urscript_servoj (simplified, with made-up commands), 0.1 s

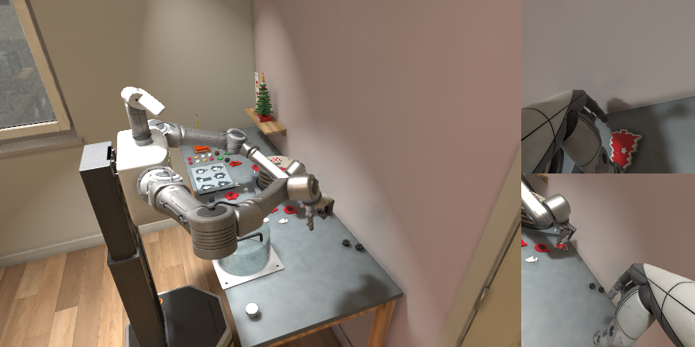R joints 79 99 -82 127 82 -42 28, 574 -380 1091, 0 0 -100, 91 42 0, 38, tips 13 14 134, 16 88 135, 7 47 80, -11 43 71. L joints 71 21 -84 70 40 -76 103, 776 44 857, 0 0 -100, -89 -46 0, 50, tips 11 -5 134, 16 -96 136, 7 -47 80, -11 -44 71. Torso joints 752. Base. Camera 107 -1169 1845, 27 81 -52, 94 -34 -3
right: servoj([1.3733, 1.7250, -1.4390, 2.2178, 1.4260, -0.7259, 0.4876])
right: rq_move(162)
right: set_thumb([0.013, 0.014, 0.134])
right: set_index([0.016, 0.088, 0.135])
right: set_middle([0.007, 0.047, 0.080])
right: set_ring([-0.011, 0.043, 0.071])
left: servoj([1.2367, 0.3714, -1.4728, 1.2267, 0.6926, -1.3342, 1.7922])
left: rq_move(131)
left: set_thumb([0.011, -0.005, 0.134])
left: set_index([0.016, -0.096, 0.136])
left: set_middle([0.007, -0.047, 0.080])
left: set_ring([-0.011, -0.044, 0.071])
set_torso([0.752])
set_base([0.000, 0.000, 0.0000])

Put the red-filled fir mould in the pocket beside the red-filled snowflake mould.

right: servoj([1.3731, 1.7248, -1.4392, 2.2162, 1.4279, -0.7251, 0.4856])
left: servoj([1.2317, 0.3652, -1.4746, 1.2173, 0.6850, -1.3352, 1.8060])
left: set_middle([0.007, -0.047, 0.079])
set_base([0.000, 0.000, -0.0006])
